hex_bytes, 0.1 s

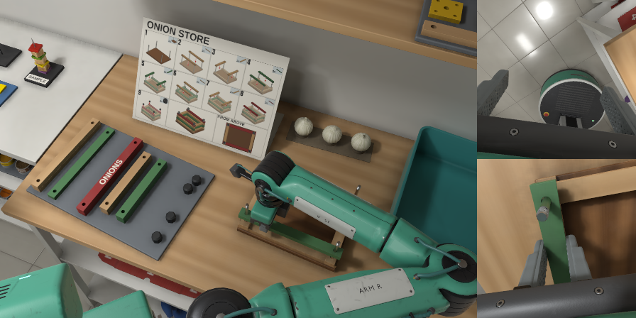R 91 981 517, 0 100 -1, 42 1 91, 23. L -701 849 521, 0 100 0, 91 0 40, 110. Base. Camera 1060, 2 81 58, 100 -2 0

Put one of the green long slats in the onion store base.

8007FE848800800800FFF800800800800800800000800800800
